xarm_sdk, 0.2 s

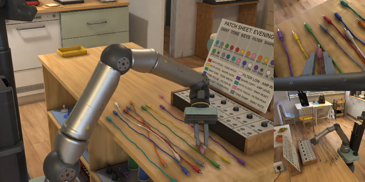R 495 -133 25, -36 -61 -71, -86 51 0, 17. Base. Camera -234 -982 677, 45 80 -39, 87 -49 0
arm.set_servo_cartesian([495.0, -132.7, 25.1, -179.7, -45.1, -120.9])
arm.set_gripper_position(133)
base.move(0.0, 0.0, 0.0)

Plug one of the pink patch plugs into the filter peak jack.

arm.set_servo_cartesian([492.6, -137.1, 15.1, -180.5, -45.1, -120.3])
